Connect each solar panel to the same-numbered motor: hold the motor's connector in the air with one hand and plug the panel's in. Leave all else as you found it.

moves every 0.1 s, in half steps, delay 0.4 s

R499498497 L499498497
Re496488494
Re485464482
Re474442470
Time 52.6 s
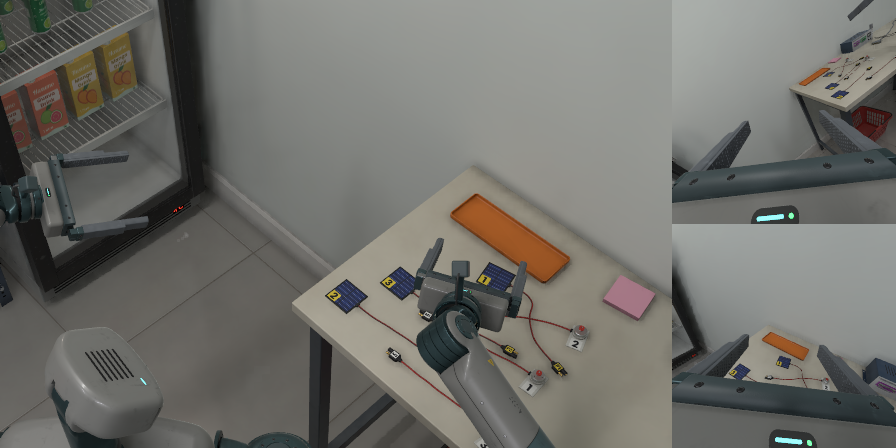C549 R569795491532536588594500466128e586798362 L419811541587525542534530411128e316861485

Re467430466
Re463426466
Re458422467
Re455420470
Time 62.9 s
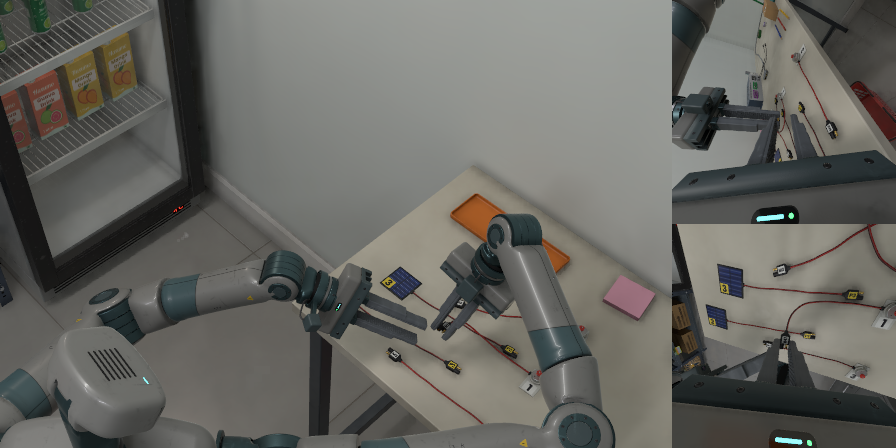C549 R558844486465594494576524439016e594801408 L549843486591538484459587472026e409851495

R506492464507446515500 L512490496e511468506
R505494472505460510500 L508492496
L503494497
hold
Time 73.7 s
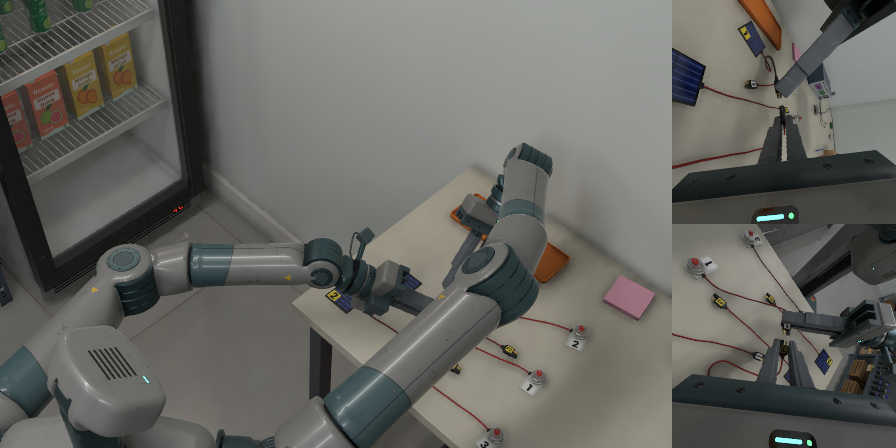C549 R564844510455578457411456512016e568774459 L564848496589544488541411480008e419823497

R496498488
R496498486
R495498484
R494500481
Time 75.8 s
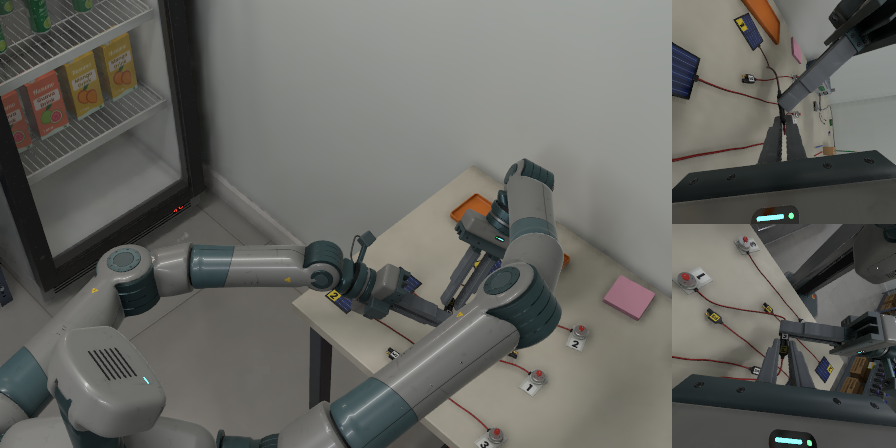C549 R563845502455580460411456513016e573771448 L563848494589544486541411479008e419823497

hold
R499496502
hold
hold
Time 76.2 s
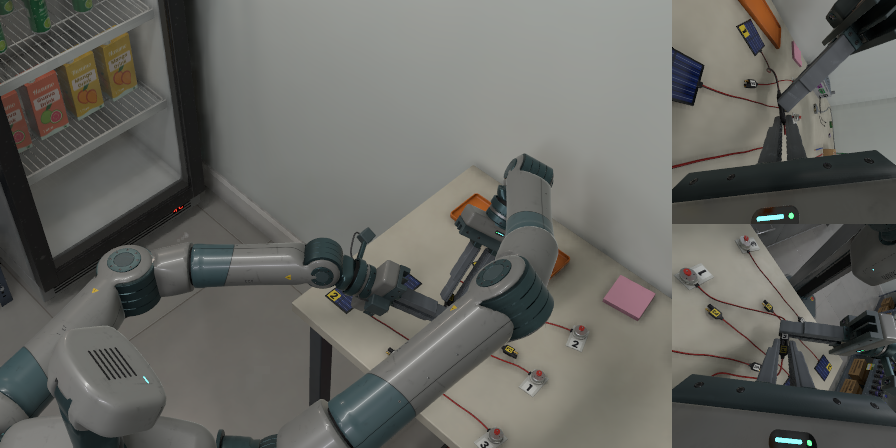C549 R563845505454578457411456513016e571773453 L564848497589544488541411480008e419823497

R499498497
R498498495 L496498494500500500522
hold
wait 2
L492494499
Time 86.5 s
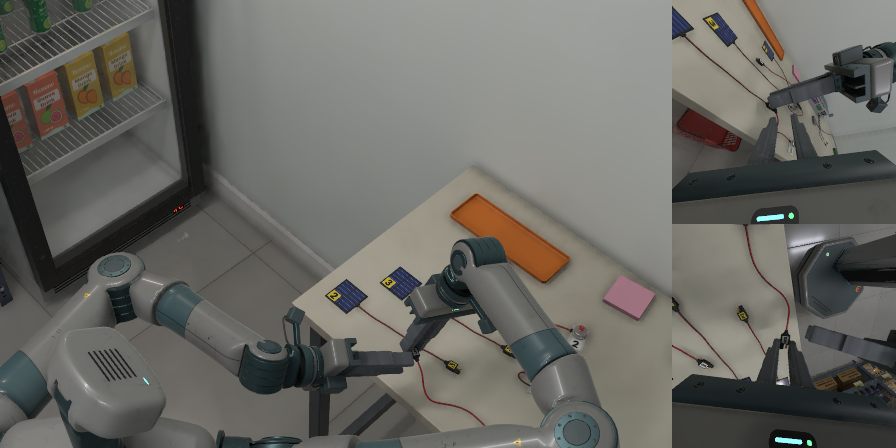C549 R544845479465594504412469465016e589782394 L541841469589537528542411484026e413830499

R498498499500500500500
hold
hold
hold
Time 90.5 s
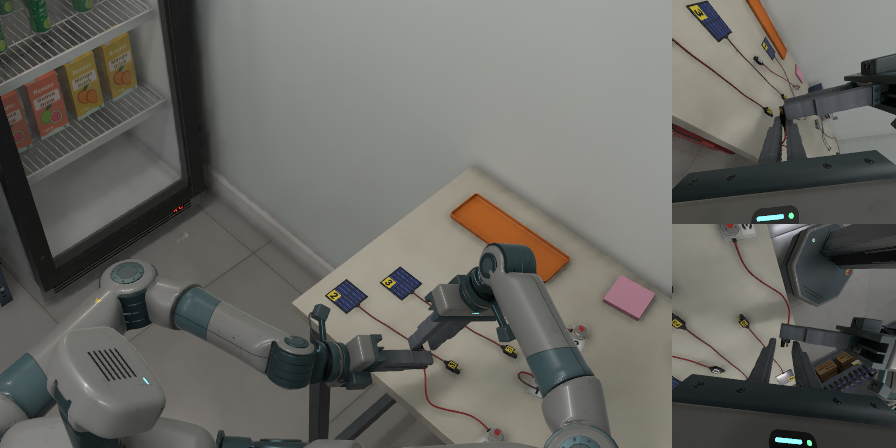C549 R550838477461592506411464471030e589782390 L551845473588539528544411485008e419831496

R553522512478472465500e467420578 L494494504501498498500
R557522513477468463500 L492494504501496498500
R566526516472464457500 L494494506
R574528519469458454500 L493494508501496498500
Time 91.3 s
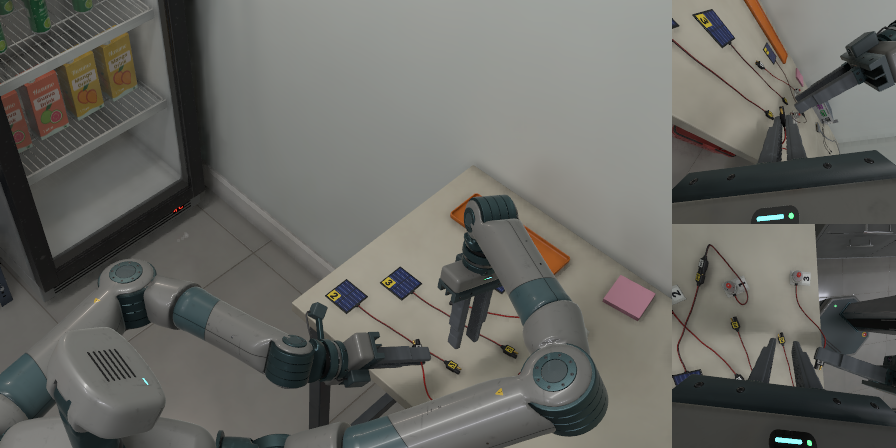C549 R570844481502596473416487447030e581766417 L550844475587538531544411486008e418831496

R580520527469458449500 L496494507500496500500
R562514523476464460500 L496496507
R536508512486478474500
hold
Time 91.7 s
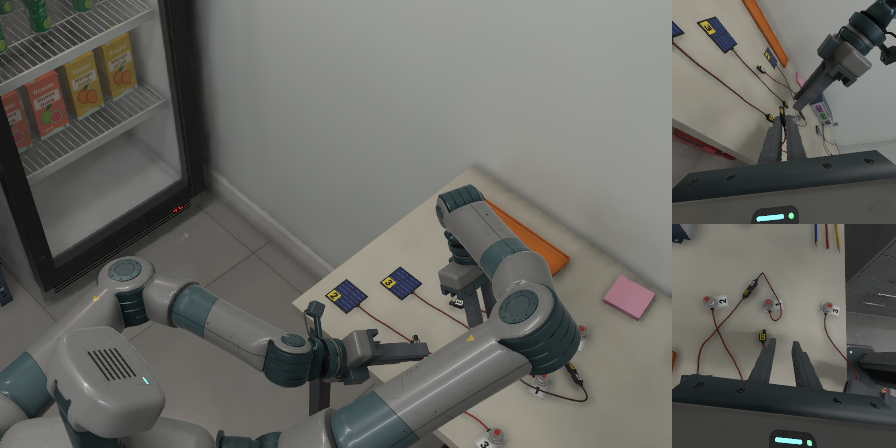C549 R583848486535585460429496429030e573759434 L549844476587538533544411486008e418830496

R503498497
hold
R498496499
hold
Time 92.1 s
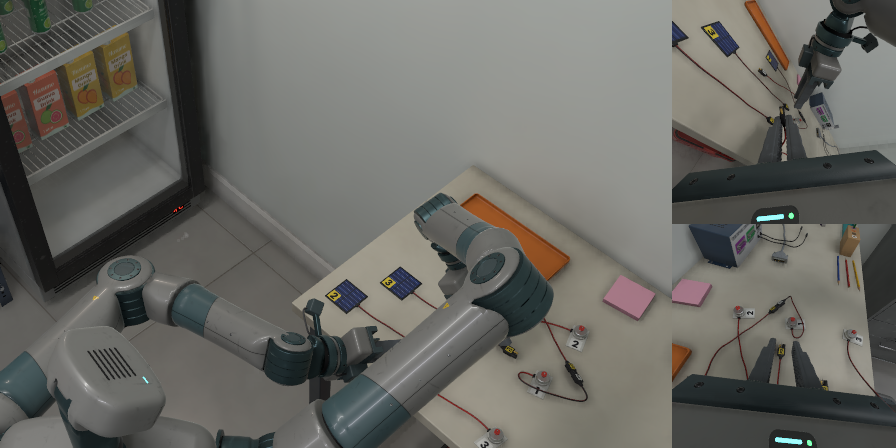C549 R591851489556572458441499419030e567758445 L549844478586538534544411487008e418830496

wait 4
R499498496
R501498496
hold
hold
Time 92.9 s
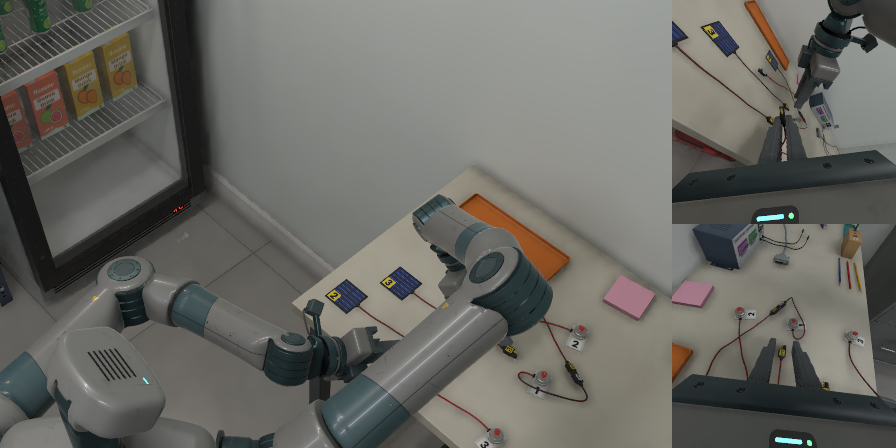C549 R591851489556572459441500419030e567758445 L549844477586538534544411487008e418830496

R499496497
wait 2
R502518494
R504536493
R507548492500498500500
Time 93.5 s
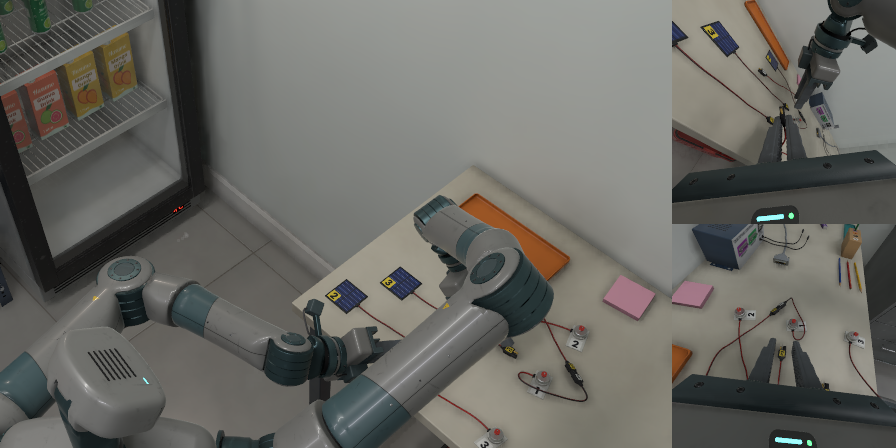C549 R592851489556572459441500419030e567758444 L549844477586538534544411487008e418830496

R504544493
R502536494
R499526497 L497496497
hold
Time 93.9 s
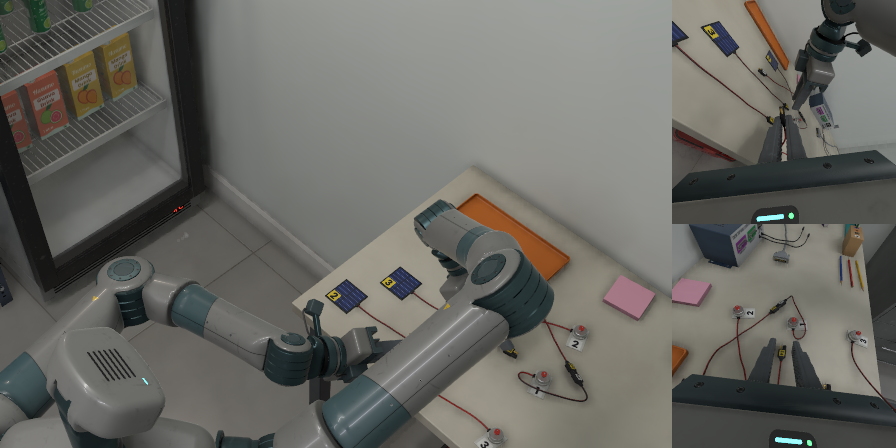C549 R593855488556572459441500419030e568761445 L549844477586538534544411487008e418830496

R498506499
hold
R499500497502500501470
hold
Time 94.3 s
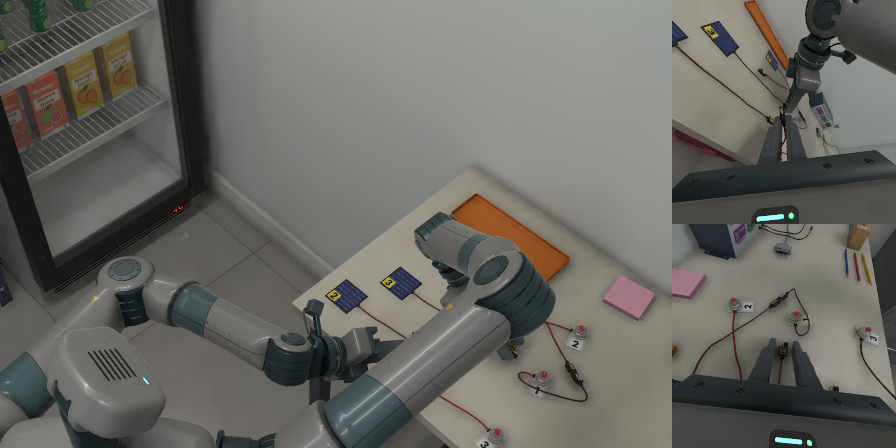C549 R593861488557572459442500419030e569763447 L549843477586538534544411487008e418830496

hold
hold
R497494497
R494470500
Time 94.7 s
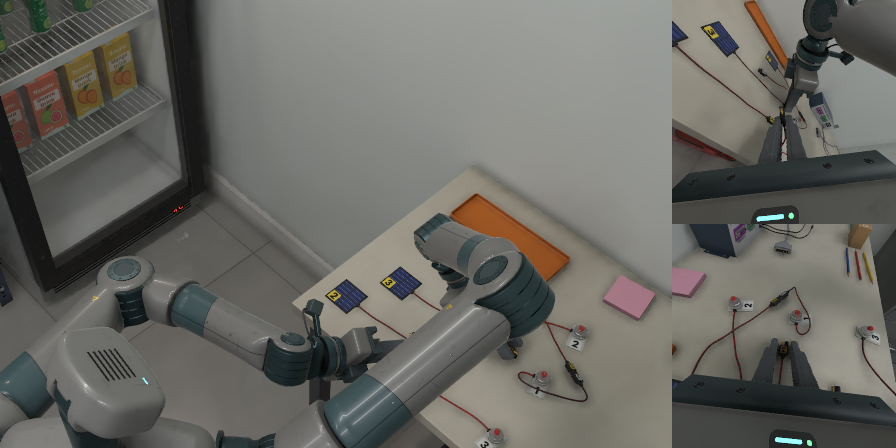C549 R593861488557572460442500419016e569763447 L548843477586538534544411487008e418830496

R487444502499502502500
R460428499499512508500
R430430493499522516500 L496496499
R408440490499530523500
R398444489499534527500 L497498501
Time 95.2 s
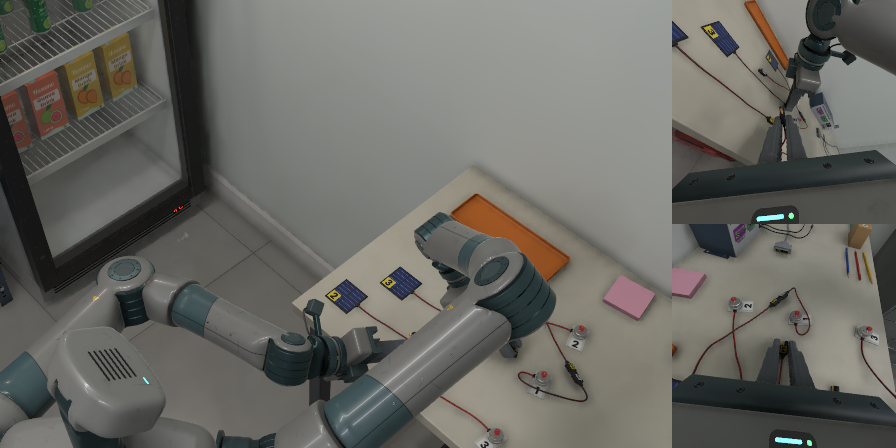C549 R593858488556572460442500419016e569762445 L549844477586538534544411487008e418830496

R394444487499536529500 L497498501
R394444489499536529500
R394454494499536529500 L498496499501498498500
R396466501499536529500 L498496499
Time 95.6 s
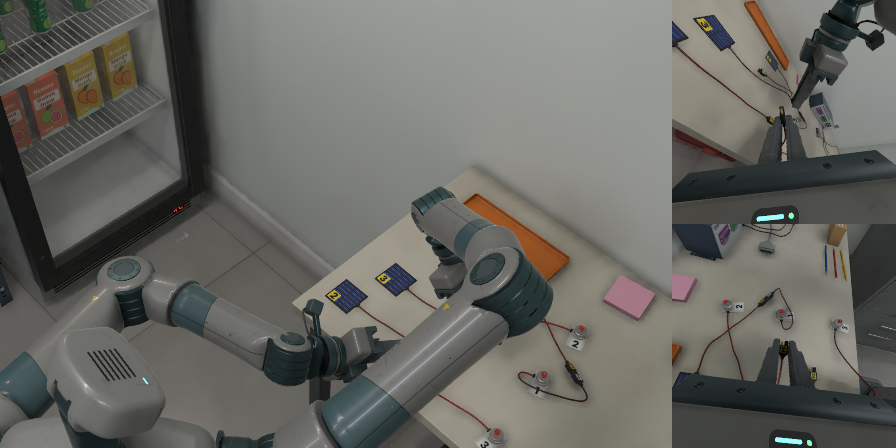C549 R580847487542577453431493428016e566757444 L548843478586538534544411487008e418830496

R400478508499536529500 L498498499
R400486515499536529500 L497498501
R401490519499536529500
R405492518499534527500
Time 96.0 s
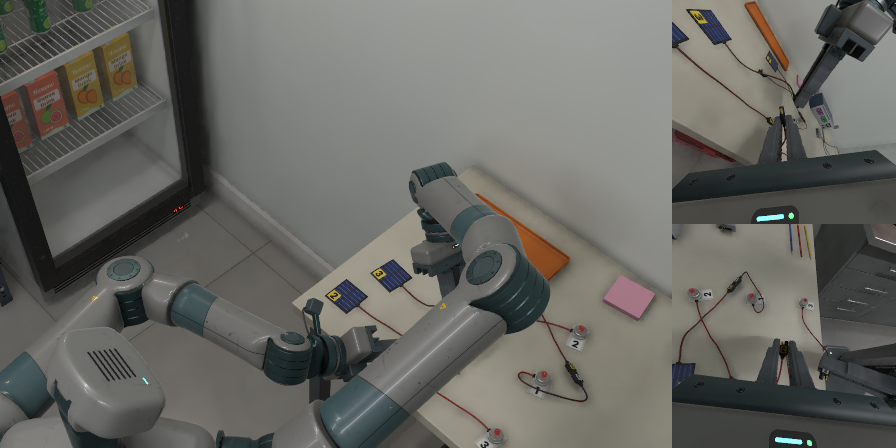C549 R563840486519582446420481443016e565755444 L548843478586537535544411487008e418831496

R432494513500526519500 L498496499
hold
R487498500501506504500
hold
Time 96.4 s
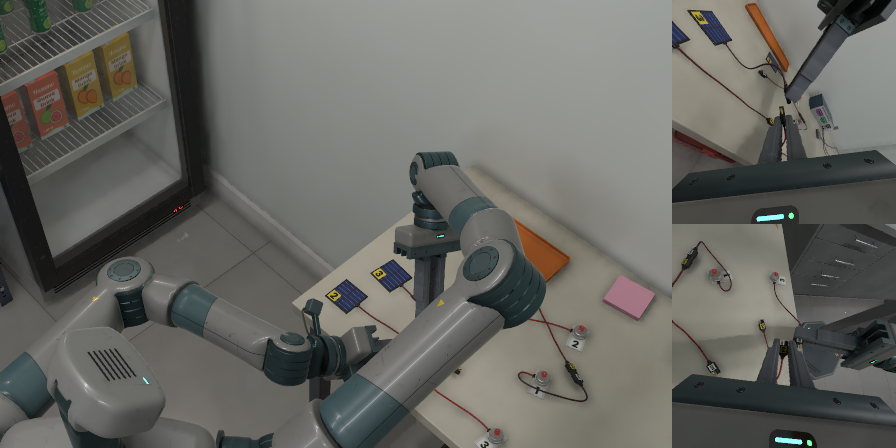C549 R547838489494583444415467460016e564756447 L548843478586537535544411487008e418831496

hold
hold
hold
R499498489502500501500
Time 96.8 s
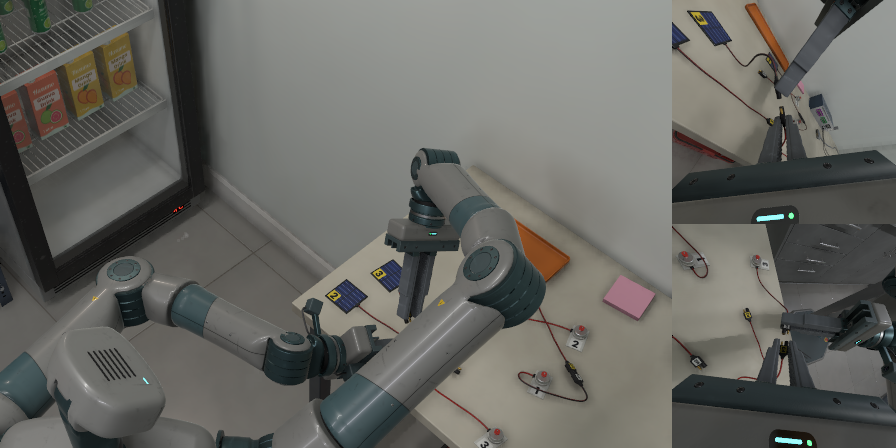C549 R542838490486582445414463465016e565757447 L548843478586537535544411487008e418831496

R502500482e506498487
R503502478503500499500
R503502478503500499500
R501500484
R501500485
R501500485
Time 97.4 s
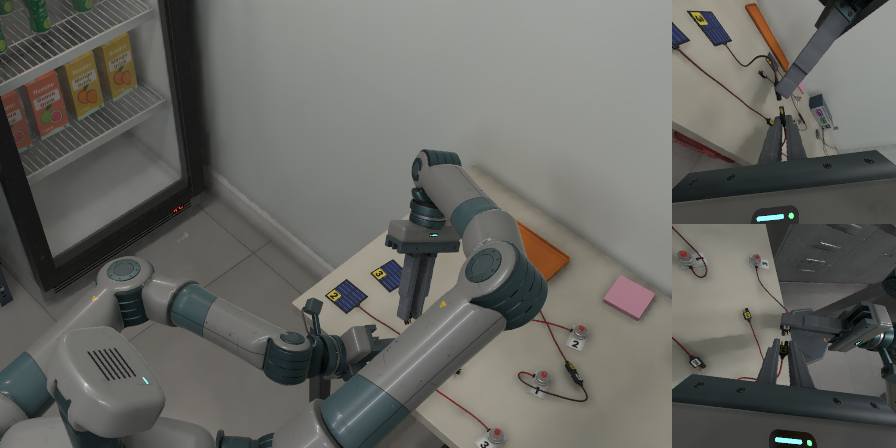C549 R543838489486583445414463465016e566756444 L548843478586537535544411487008e418831496

R501502485
R501502484
R502502482
R501502484 L497496503502498501500
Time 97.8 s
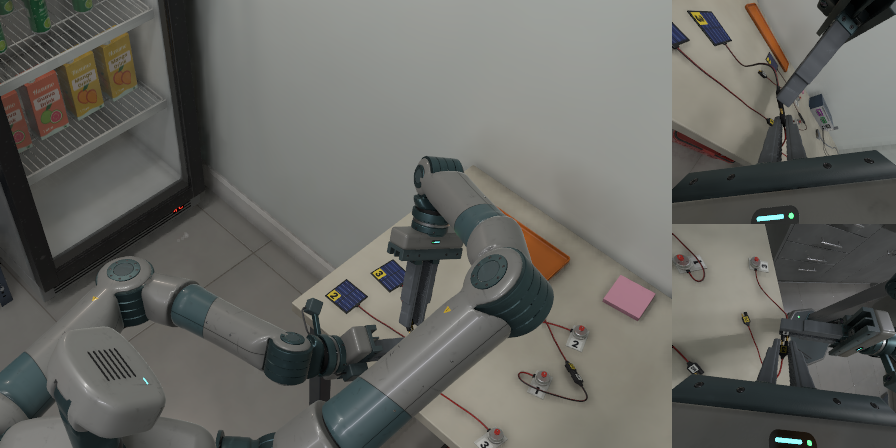C549 R543839486487583446414463465016e567756442 L548843478586537535544411487008e418831496

hold
hold
hold
R503502486
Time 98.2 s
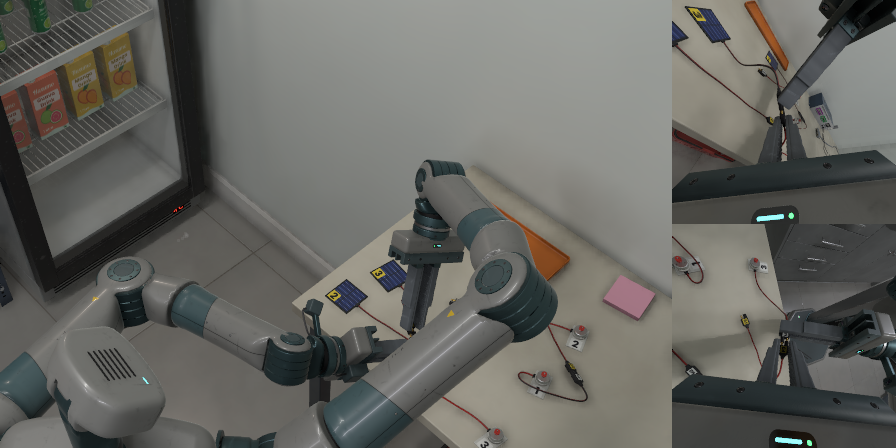C549 R544839485486584447414463465016e568757440 L549843477586537534544411487008e418831496

R503504478
R505506472
R507508468
hold
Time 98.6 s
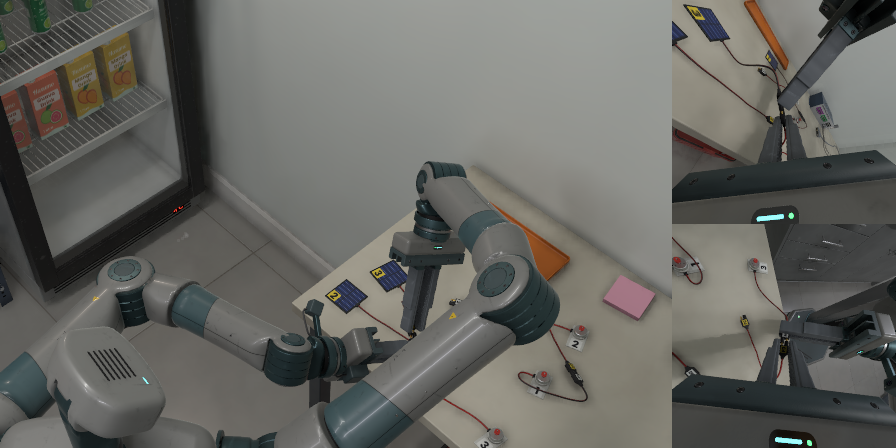C549 R544839484486584447414463465016e569757440 L549843477586538534544411487008e418830496

hold
R499502491
R495498502
R494496513
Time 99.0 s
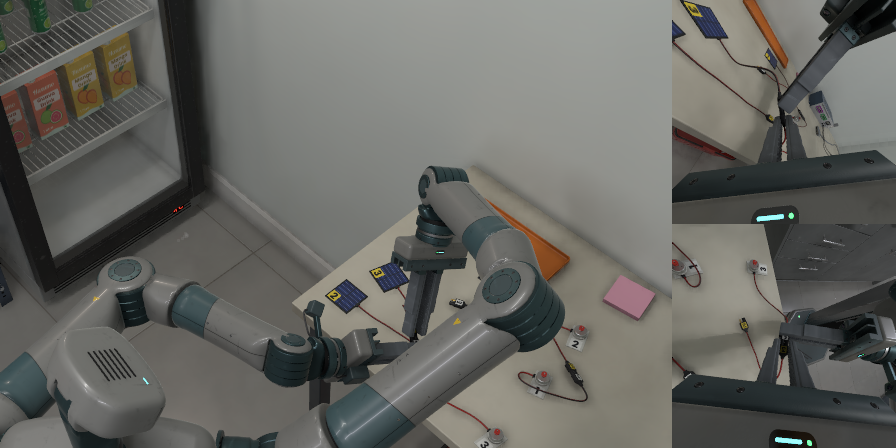C549 R545839482485584448414463465016e570757437 L549844476587538533544411486008e418830496

R492494518
R493496514
hold
hold
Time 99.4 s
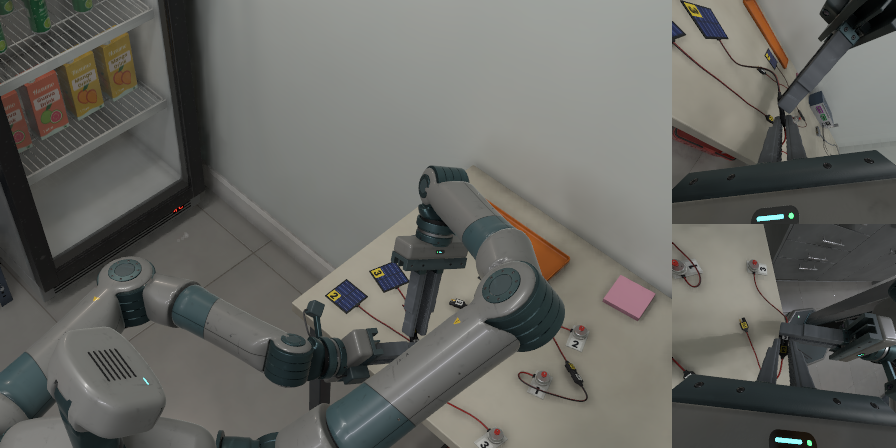C549 R544839483486584447414463465016e569757439 L549843477586538534544411486008e418830496

hold
R499498497
R500498494 L500498494500502500522
hold
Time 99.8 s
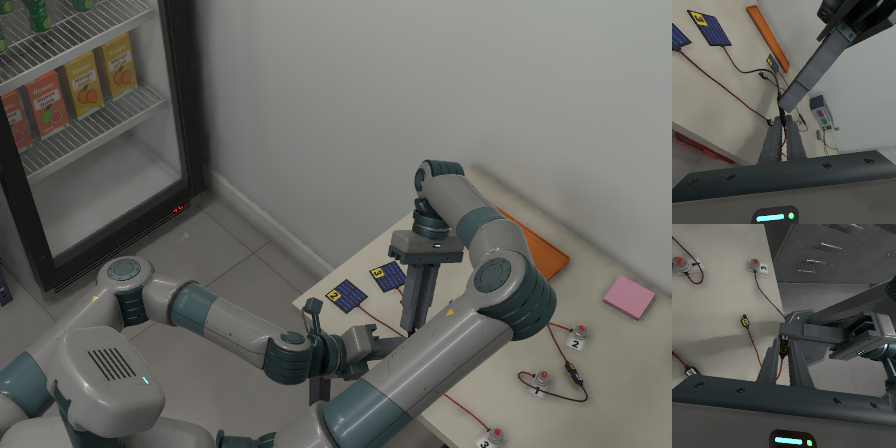C549 R544839485487583446414463465016e568757442 L548843479586537536544411487008e418830496

hold
hold
L491496497
L463482485
R504500495499500497500 L436470478e464490519
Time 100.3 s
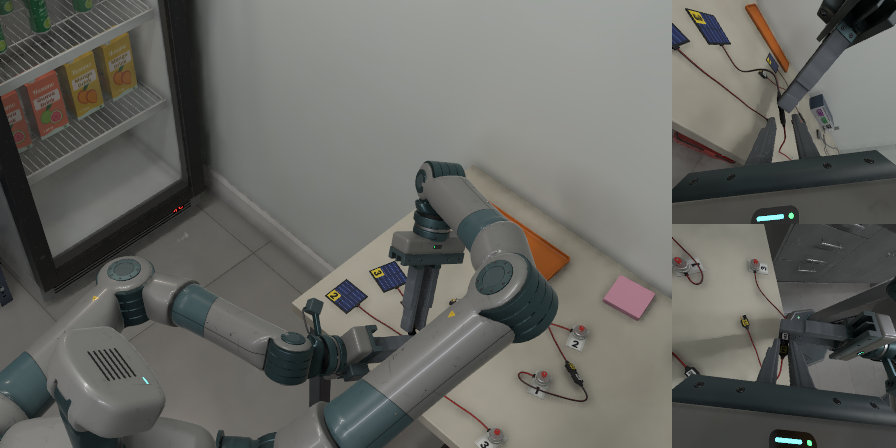C549 R544839484486583446414463465016e568757441 L548843478586537535544411486030e418830496

R534510488496500486500 L442468497498504499500e454484524
R568522481493500472500 L469478530496506499500e452486524
R596532478488498462500 L496488560496508499500e455490521
R609538478486498459500 L510490569496510499500e460486518
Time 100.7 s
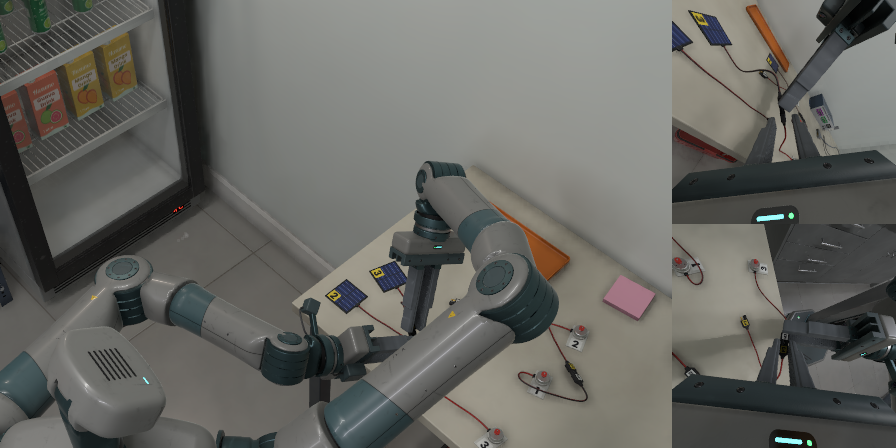C549 R544839484487583446414463465016e568757441 L544841477586537535544411486030e415830498

R614542482486498459500 L510492565496510499500
R619544486488498460500 L508492558496508499500
R620546490488498460500 L506492551496508499500
R613548492489498463500 L507492547
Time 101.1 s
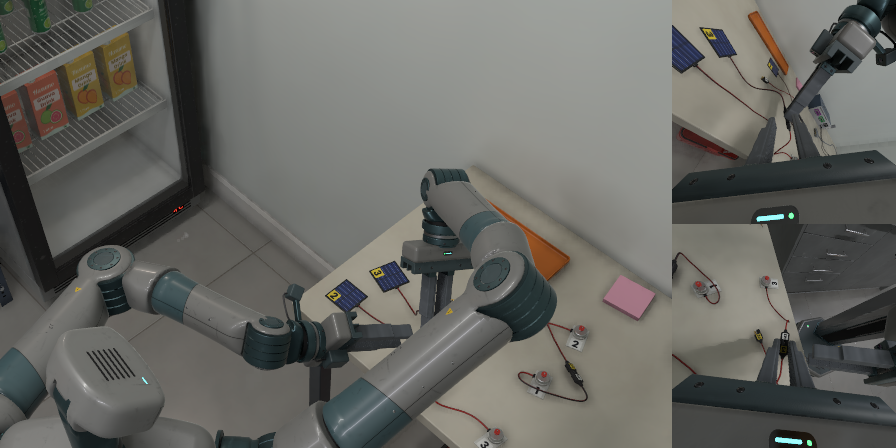C549 R557844481501581441409477467016e567757443 L541839484587538531543411486030e408827501

R580544495493498472500 L505494542498506499500e487484506
R543540498 L505494535498506499500e490484505
R514536496 L504494531e492484504
R501532496501498498511 L502494526498504499500e495488502
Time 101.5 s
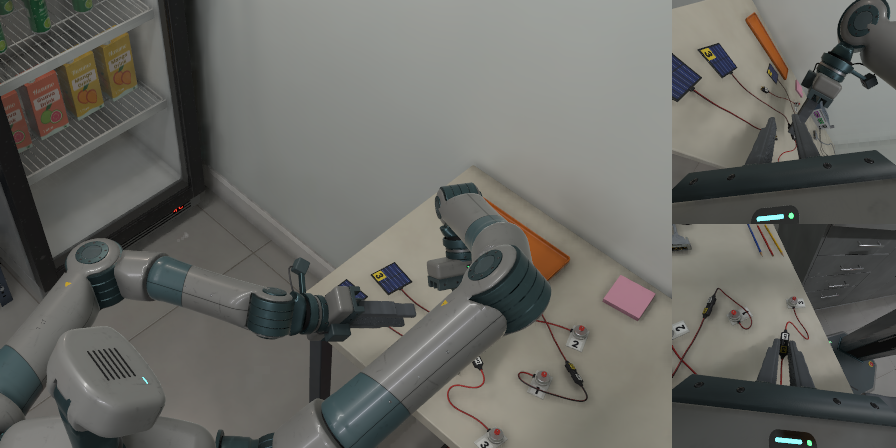C549 R577852480518574435406494467016e567760448 L543838493589538526542410486030e404826503

R499522497 L501496517e497492501
Le497496501
hold
hold
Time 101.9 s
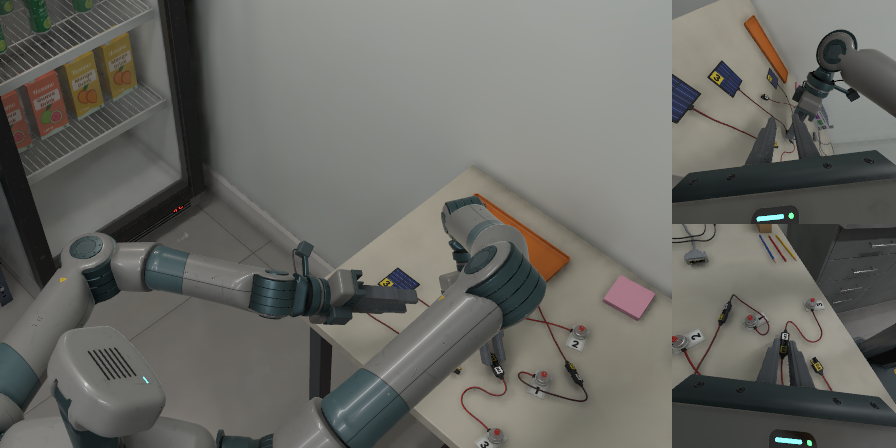C549 R583859479524572434406500467017e567764452 L544837499590538523542410486030e402823504

R497498497
hold
hold
hold
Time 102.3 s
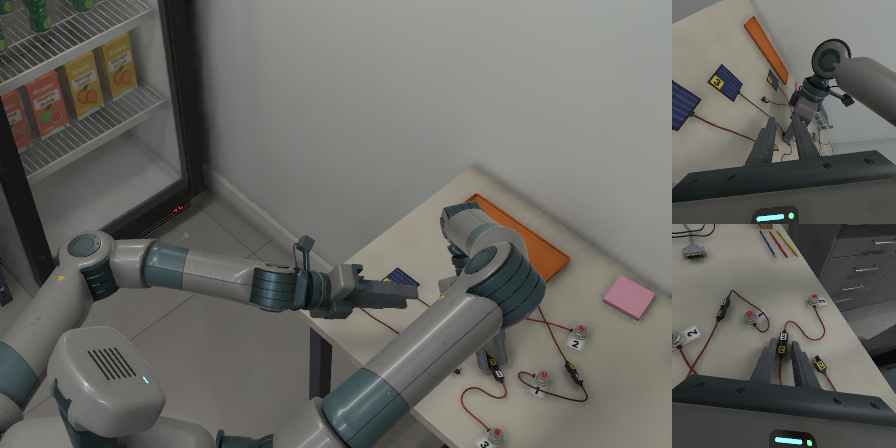C549 R583860480524572435406500466027e567765452 L544837501590538522542410486030e401822504

R498454499
R497416501502500501503 L498498499501502498496
R492412516506490506500e487460477 L499496508
R484444528513480513500e493472483 L502494520498504499500
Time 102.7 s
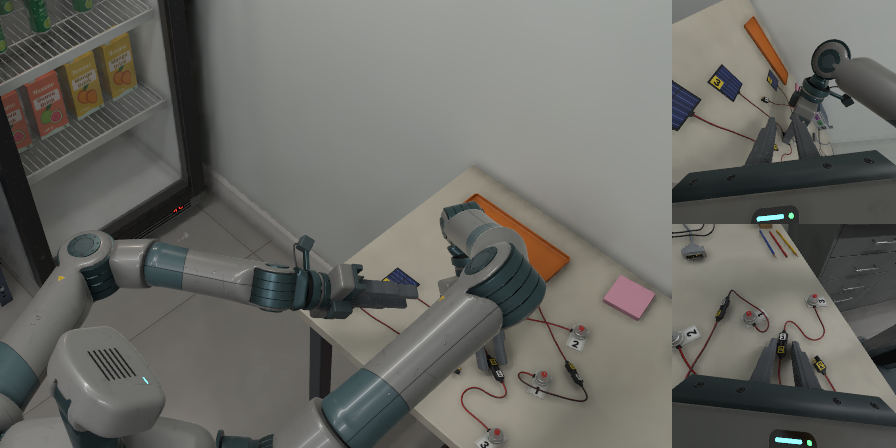C549 R583861479524572435406500466027e567765452 L544837501590538522542410486030e401822504

R481480544518472517500 L505494529498504499500
R478500552521468520500 L505494535498504499500
R477506556523466520500 L505496535498504499500
R474506557523464520500 L505492535498506499500
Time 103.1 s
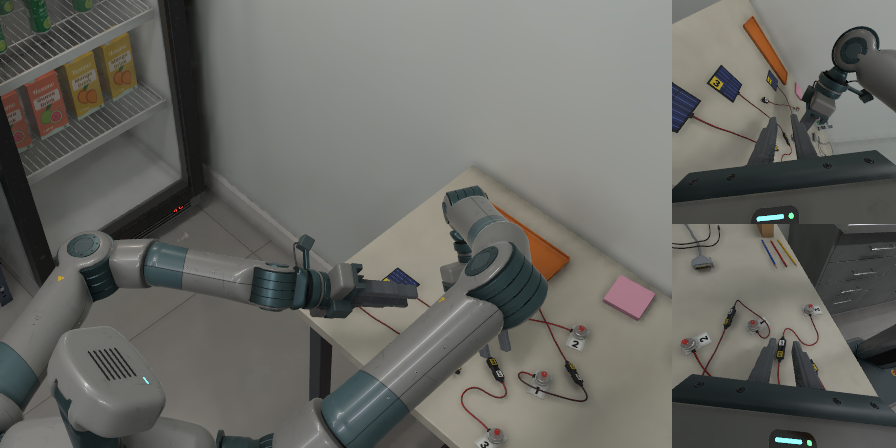C549 R582849482524575438407499462030e566759448 L544837502590538521541410486026e401822504

R472504556523464520500 L505492535e497472501
R472504556523466520500 L505492535498506499500
R474504557523466520500 L505494535
R474504557525466521500 L505494535498506499500
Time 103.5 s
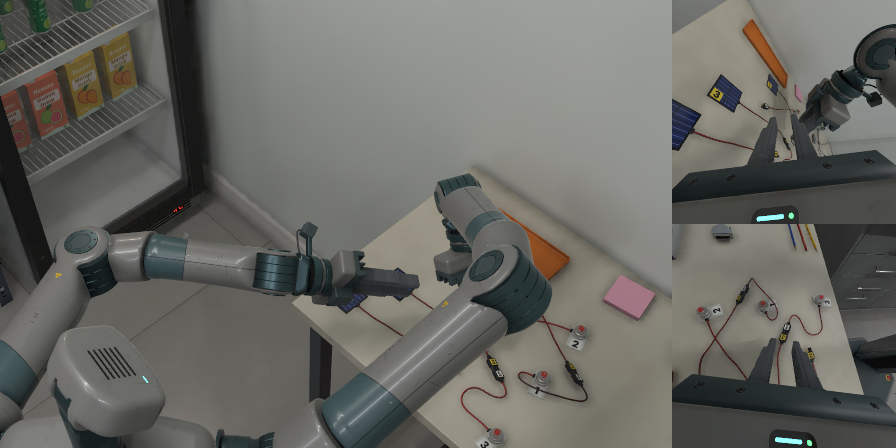C549 R578850491526584452417494445030e567758445 L545837508591538518541410486026e400819505

R472504556525464521500 L505494535498506499500
R471504555525464521500 L505494535
R470502557523464520500 L505494535498504499500e512480496
R470502557522466522500 L505492535498504499500e510486495
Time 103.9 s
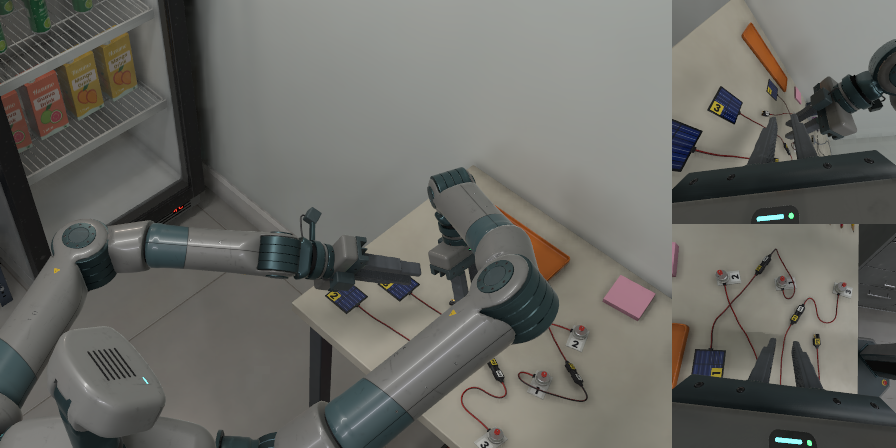C549 R574851501523592469431493428030e570761442 L547836514591538515540409486026e400815505

R471502555522466522500 L502494537496506499500e512496496
R472502552523468520500 L503494535
R480502535516476514500
R487498519 L501494511501502498500
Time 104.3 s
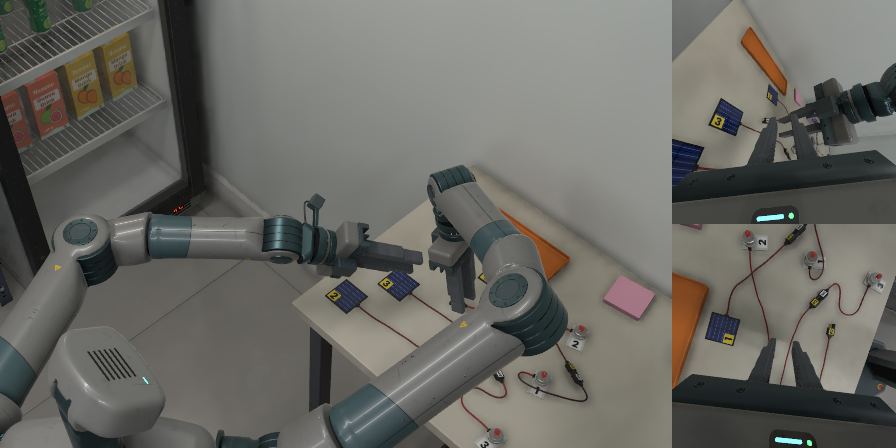C549 R570852510516597485448496415030e574764439 L548835521592538512539409486026e401811504

hold
L496498499
L497498497
hold
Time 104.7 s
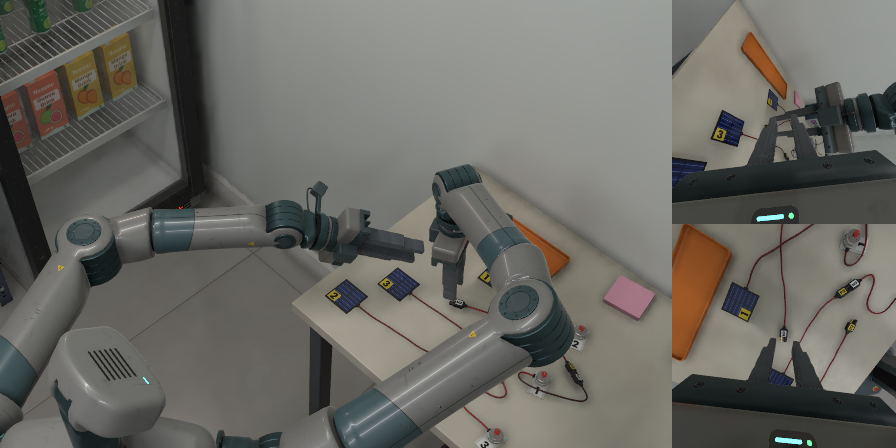C549 R566852517508600496461500408030e576768438 L549835525592538509539409486026e402812504

hold
R502518494500498500500
R506538494500496500500
R507550492
R506544494502496501500
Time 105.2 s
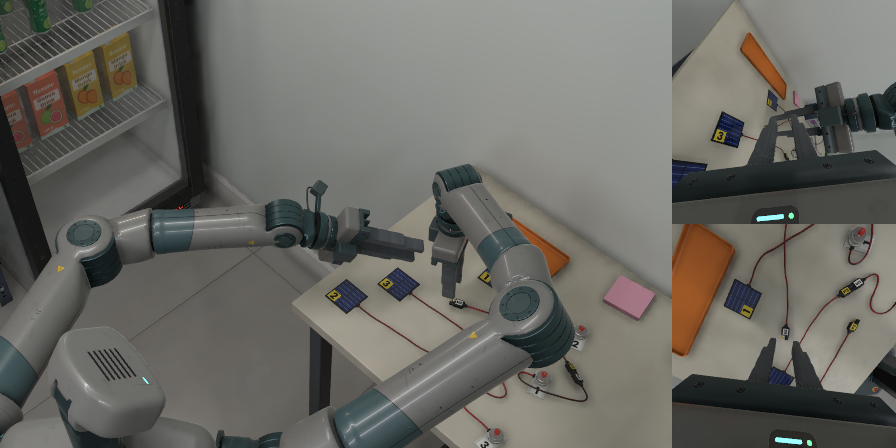C549 R566852518508600497462500408030e576768438 L549835526592537509538409486026e402812504

R502534494
R501526496
R499516497500500500500
hold
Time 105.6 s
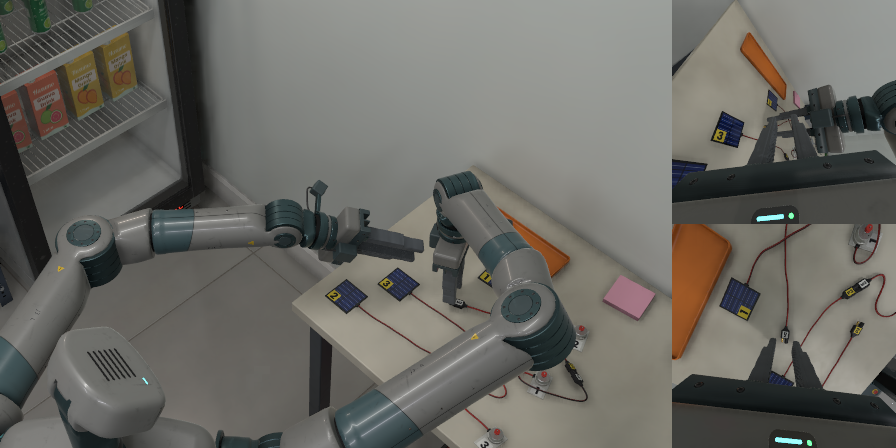C549 R567858517508600497463500407030e578771438 L549835526592537509538409486026e402812504

hold
hold
R499500497500500500470
hold
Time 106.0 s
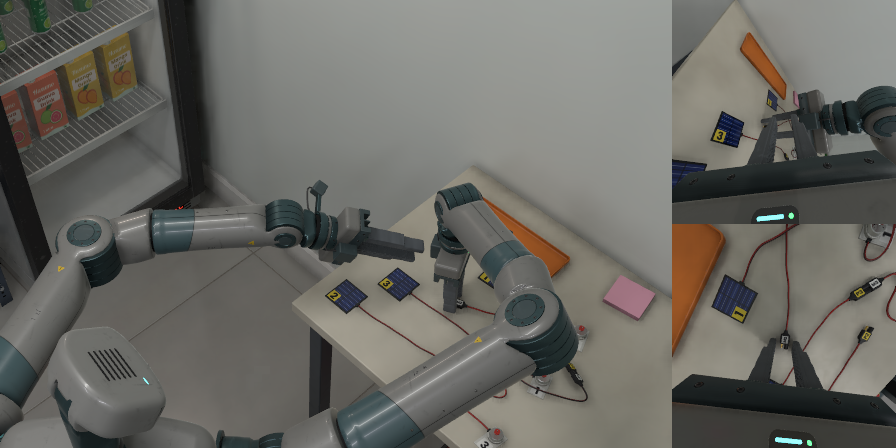C549 R567863517508600497464500407030e579773438 L549835526592537509538409486026e402812504

hold
hold
R498494499
R501470498
